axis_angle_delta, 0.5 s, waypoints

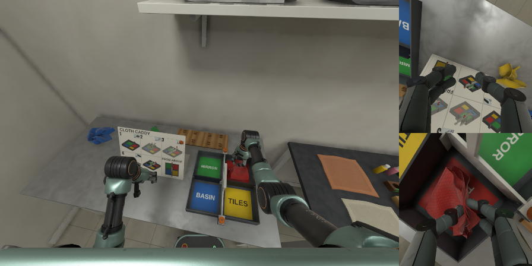R 542 -237 876, -12 11 -99, 82 57 -4, 1, tips 0 -9 145, 12 9 146, -12 8 146. L 380 249 1017, 21 -1 -98, -17 98 -4, 32, tips 0 25 146, 12 -24 147, -12 -24 147. Base. Head 0 49. Camera 131 0 1639, 66 0 -75, 0 -100 0

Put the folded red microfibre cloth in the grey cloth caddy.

right position: 1.9 1.2 -2.7; rotation: 0.92 0.40 -0.02 1.6; gripper: 0.0; thumb: 0.0 1.7 -0.9; index: 0.0 -1.4 -0.6; middle: 0.0 -1.4 -0.6
left position: 0.0 0.0 0.0; gripper: 3.2; thumb: 0.0 0.0 0.0; index: 0.0 0.0 0.0; middle: 0.0 0.0 0.0
